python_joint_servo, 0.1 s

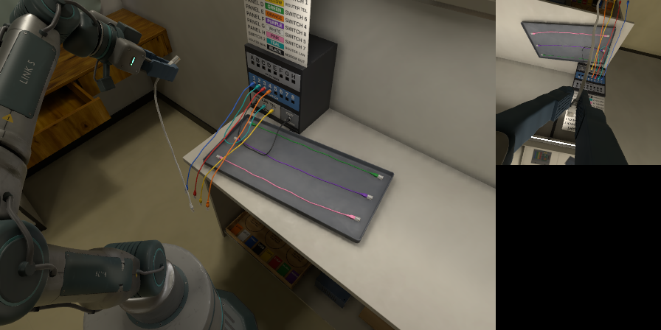R joints -47 -27 108 -33 71 55, 343 149 1293, 68 -2 -73, 7 100 3, 10. Torso joints 73. Base. Camera 61 -424 1681, 40 50 -77, 70 -71 -9
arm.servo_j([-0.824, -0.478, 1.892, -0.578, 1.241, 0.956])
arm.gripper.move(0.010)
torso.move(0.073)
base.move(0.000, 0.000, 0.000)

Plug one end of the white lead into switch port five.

arm.servo_j([-0.859, -0.473, 1.905, -0.561, 1.230, 0.924])
arm.gripper.move(0.000)
